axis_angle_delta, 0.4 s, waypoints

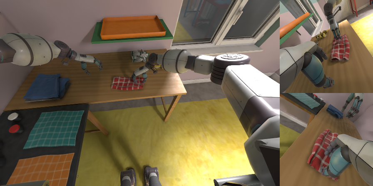R 745 -69 42, 0 0 -100, 13 99 0, 47, tips 21 24 153, 30 92 155, 6 92 154. L 787 297 162, 2 -8 -100, -35 93 -9, 76, tips 22 -10 153, 30 -106 155, 6 -106 154. Base. Head -6 54. Camera 113 -7 749, 58 -6 -81, -10 -100 0

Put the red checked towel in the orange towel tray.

right position: 0.0 0.0 -2.2; gripper: 4.8; thumb: 0.0 0.0 0.0; index: 0.0 0.0 0.0; middle: 0.0 0.0 0.0
left position: 0.0 0.0 0.0; gripper: 7.5; thumb: 0.0 0.0 0.0; index: 0.0 0.0 0.0; middle: 0.0 0.0 0.0
base: 0.0 0.0 0.0
head: 0.1 0.0
